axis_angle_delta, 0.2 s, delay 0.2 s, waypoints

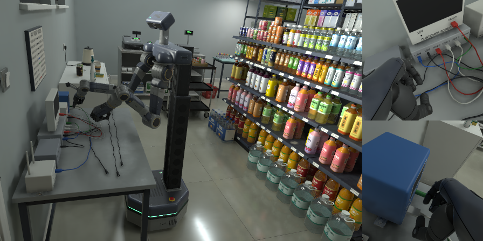R 619 -245 55, 36 1 -93, 0 -100 -2, 14, tips 17 26 106, 17 67 107, 7 43 74, -10 40 66, -21 39 59. L 440 269 154, -1 -34 -94, -100 0 1, 9, tips 18 -30 106, 18 -64 108, 6 -44 74, -10 -40 66, -21 -40 59. Base. Camera 472 1708 752, -32 -87 -37, -95 30 10

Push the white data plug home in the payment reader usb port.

right position: 0.8 -0.1 -2.6; rotation: -0.04 0.05 -1.00 0.8; gripper: 1.4; thumb: 0.0 -0.1 0.0; index: 0.0 0.1 0.0; middle: 0.0 0.0 0.0; ring: 0.0 0.0 0.0; little: 0.0 0.0 0.0
left position: 0.0 0.0 0.1; rotation: 0.29 -0.41 0.87 0.3; gripper: 0.9; thumb: 0.0 0.1 0.0; index: 0.0 0.0 0.0; middle: 0.0 0.0 0.0; ring: 0.0 0.0 0.0; little: -0.1 0.0 -0.1
base: 0.0 0.0 0.0
